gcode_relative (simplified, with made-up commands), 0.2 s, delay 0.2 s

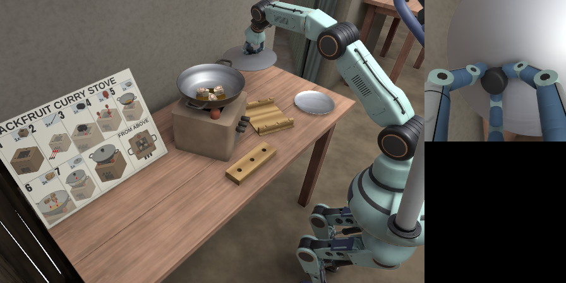R 652 -325 207, 31 -34 -89, -57 68 -46, 24, tips 0 -20 146, 16 9 145, -18 12 146. Base. Camera 117 963 899, 37 -64 -68, -87 -50 0

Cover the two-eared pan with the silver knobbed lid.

G91 G1 X-1.2 Y25.7 Z38.4 A0.0 B0.0 C2.5 S9.6
